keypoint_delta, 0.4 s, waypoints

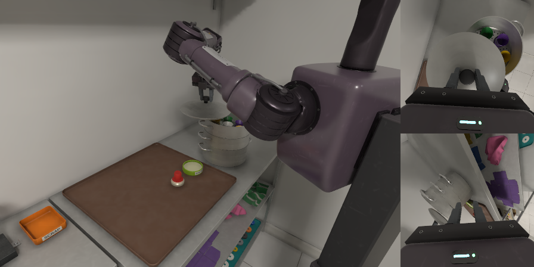R 487 525 957, -80 53 29, 21 70 -69, 28. L 50 342 1045, 13 94 32, 93 0 -36, 35. Base. Camera 676, 3 45 89, 100 -6 0

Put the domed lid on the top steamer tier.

R501500500499500500499500500 L579508521468500512533500487 B500500500
